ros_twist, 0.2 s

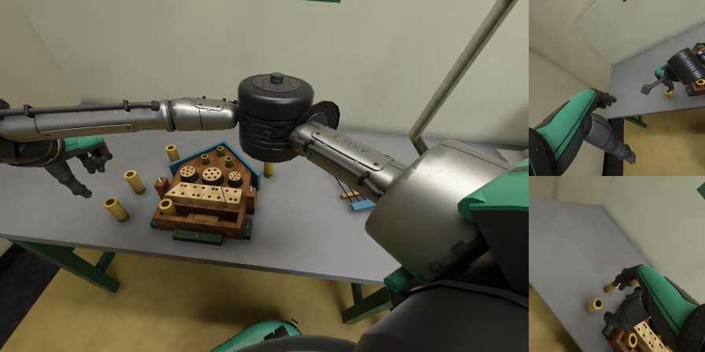R 530 132 159, 0 0 -100, 97 -24 0, 52, tips 15 13 124, 24 80 125, 6 81 125, -10 40 66, -22 40 60. L 410 331 396, 0 0 -100, -99 16 0, 96, tips 15 12 123, 21 -106 124, 4 -106 125, -13 -107 122, -28 -104 102. Base. Head -28 43. Camera 115 -39 504, 58 -34 -74, -46 -88 5

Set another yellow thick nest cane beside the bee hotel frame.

right_twist: {linear: {x: 0.005, y: 0.002, z: -0.052}, angular: {x: 0.00, y: 0.00, z: 0.00}}
right_gripper: {position: 0.050}
right_thumb: {thumb_x: 0.000, thumb_y: 0.015, thumb_z: 0.000}
right_index: {index_x: -0.002, index_y: -0.005, index_z: 0.000}
right_middle: {middle_x: 0.000, middle_y: -0.008, middle_z: 0.000}
right_ring: {ring_x: 0.000, ring_y: 0.000, ring_z: 0.000}
right_little: {little_x: 0.000, little_y: 0.000, little_z: 0.000}
left_twist: {linear: {x: 0.000, y: 0.000, z: 0.000}, angular: {x: 0.00, y: 0.00, z: 0.00}}
left_gripper: {position: 0.096}
left_thumb: {thumb_x: 0.000, thumb_y: 0.000, thumb_z: 0.000}
left_index: {index_x: 0.000, index_y: 0.000, index_z: 0.000}
left_middle: {middle_x: 0.000, middle_y: 0.000, middle_z: 0.000}
left_ring: {ring_x: 0.000, ring_y: 0.000, ring_z: 0.000}
left_little: {little_x: 0.000, little_y: 0.000, little_z: 0.000}
cmd_vel: {linear: {x: 0.000, y: 0.000}, angular: {z: 0.00}}
head: {pan: 0.00, tilt: 0.00}
